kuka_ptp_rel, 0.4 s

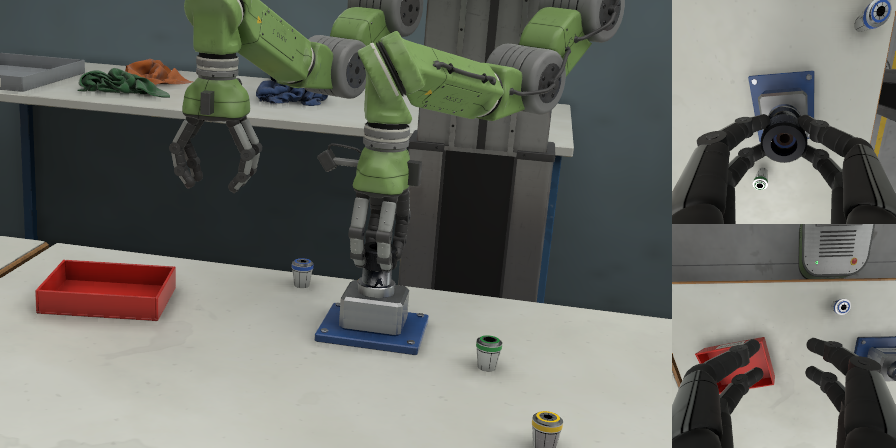R joints 24 -12 57 74 105 165 -10, 441 -361 171, 0 0 -100, 0 100 0, 52, tips 18 -34 147, 18 33 147, -18 33 147, -18 -33 147. L joints -33 36 6 62 133 130 159, 535 -99 114, -1 0 -100, -99 11 1, 30, tips 19 23 146, 18 -23 146, -18 -24 146, -18 25 146. Torso joints 844. Base. Camera 1787 73 544, -94 -18 -30, -20 98 5

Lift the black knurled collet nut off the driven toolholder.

R: GRIP(52.0)
L: PTP_REL {A1 0.01, A2 -0.14, A3 0.45, A4 0.21, A5 -0.59, A6 0.90, A7 -0.60}
L: GRIP(14.8)
